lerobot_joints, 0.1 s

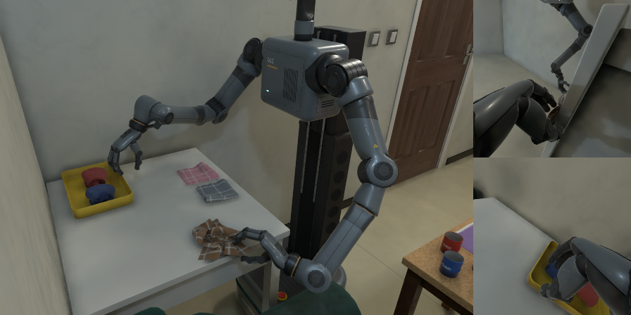R joints 27 21 -22 94 17 -74 31, 653 -150 907, 0 10 -99, 100 5 1, 42, tips 17 18 123, 26 76 125, 6 76 125, -15 76 121. L joints -4 39 -26 59 -16 79 20, 452 279 788, 65 -64 -41, 1 54 -84, 39, tips 17 -19 124, 26 -74 125, 6 -74 125, -15 -74 121. Torso joints 685. Base. Camera 861 925 1477, -46 -76 -46, -86 51 0
{"right_j1.pos": 26.5, "right_j2.pos": 20.7, "right_j3.pos": -22.4, "right_j4.pos": 94.5, "right_j5.pos": 17.0, "right_j6.pos": -73.6, "right_j7.pos": 30.9, "right_grip.pos": 43, "right_thumb_x.pos": 16.7, "right_thumb_y.pos": 17.8, "right_thumb_z.pos": 123.4, "right_index_x.pos": 26.2, "right_index_y.pos": 76.1, "right_index_z.pos": 124.7, "right_middle_x.pos": 5.6, "right_middle_y.pos": 75.8, "right_middle_z.pos": 124.8, "right_ring_x.pos": -15.2, "right_ring_y.pos": 76.0, "right_ring_z.pos": 121.1, "left_j1.pos": -4.3, "left_j2.pos": 39.3, "left_j3.pos": -25.5, "left_j4.pos": 58.7, "left_j5.pos": -15.7, "left_j6.pos": 78.8, "left_j7.pos": 20.0, "left_grip.pos": 41, "left_thumb_x.pos": 16.8, "left_thumb_y.pos": -18.8, "left_thumb_z.pos": 123.7, "left_index_x.pos": 26.0, "left_index_y.pos": -74.2, "left_index_z.pos": 124.9, "left_middle_x.pos": 5.6, "left_middle_y.pos": -74.4, "left_middle_z.pos": 124.5, "left_ring_x.pos": -15.0, "left_ring_y.pos": -74.4, "left_ring_z.pos": 121.2, "t1.pos": 685.3, "forward.pos": 0.0, "left.pos": 0.0, "turn_left.pos": 0.0}

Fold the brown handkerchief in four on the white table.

{"right_j1.pos": 26.5, "right_j2.pos": 20.7, "right_j3.pos": -22.4, "right_j4.pos": 94.4, "right_j5.pos": 17.0, "right_j6.pos": -73.6, "right_j7.pos": 30.9, "right_grip.pos": 44, "right_thumb_x.pos": 16.3, "right_thumb_y.pos": 17.3, "right_thumb_z.pos": 123.4, "right_index_x.pos": 26.5, "right_index_y.pos": 76.2, "right_index_z.pos": 124.7, "right_middle_x.pos": 5.6, "right_middle_y.pos": 75.5, "right_middle_z.pos": 124.7, "right_ring_x.pos": -15.5, "right_ring_y.pos": 76.1, "right_ring_z.pos": 121.1, "left_j1.pos": -4.3, "left_j2.pos": 39.5, "left_j3.pos": -25.4, "left_j4.pos": 58.7, "left_j5.pos": -15.6, "left_j6.pos": 78.9, "left_j7.pos": 20.2, "left_grip.pos": 32, "left_thumb_x.pos": 16.8, "left_thumb_y.pos": -22.8, "left_thumb_z.pos": 123.7, "left_index_x.pos": 25.0, "left_index_y.pos": -68.2, "left_index_z.pos": 124.9, "left_middle_x.pos": 5.6, "left_middle_y.pos": -69.4, "left_middle_z.pos": 124.5, "left_ring_x.pos": -15.0, "left_ring_y.pos": -68.9, "left_ring_z.pos": 121.2, "t1.pos": 685.3, "forward.pos": 0.0, "left.pos": 0.0, "turn_left.pos": 0.0}
